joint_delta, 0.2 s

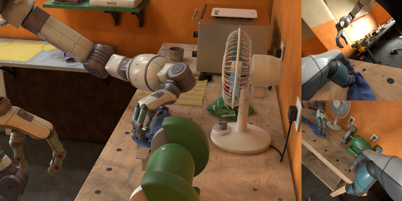R joints 74 103 -65 128 -107 40 -154, 513 -481 1003, 0 0 -100, 98 18 0, 55, tips 21 20 153, 30 96 155, 6 96 155. L joints 74 13 -47 68 104 -89 -79, 702 -101 903, -20 -37 -90, 44 79 -43, 1, tips 22 -49 152, 30 -70 154, 6 -70 154. Torso joints 478. Base. Camera 971 -1350 1614, -17 89 -42, 98 19 1

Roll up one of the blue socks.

R500500500500500500500501t500499500i500500500m500500500 L492496517476524490477499t501495499i500505499m500503499 B500500500
